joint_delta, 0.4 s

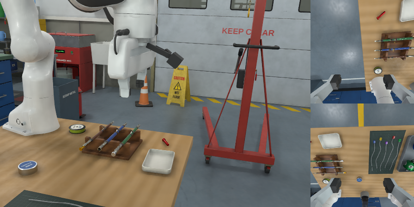R joints 44 22 -8 93 4 64 34, 589 46 1099, 0 1 -100, 3 -100 -1, 80. L joints -22 -17 1 148 0 49 -23, 449 507 1063, 0 0 -100, -3 -100 0, 80. Camera 813 -523 1241, -28 92 -28, 95 30 4

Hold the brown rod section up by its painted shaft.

R492474534564510443365500 L543478499554508479391500
